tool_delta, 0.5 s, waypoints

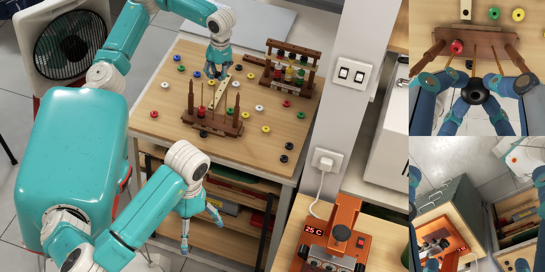R -9 1152 736, 0 100 0, 6 0 100, 126, tips 0 -73 123, 72 0 123, 0 72 123, -72 0 123. L 77 1355 1425, -1 100 0, 88 1 47, 22, tips 0 17 123, 19 0 123, 0 -18 123, -16 0 123. Base. Camera 2349, 2 76 65, 100 -3 0

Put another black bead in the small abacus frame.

R500500500 L496489500501499508485t500494498i493500497m500509497r509500496 B500500500
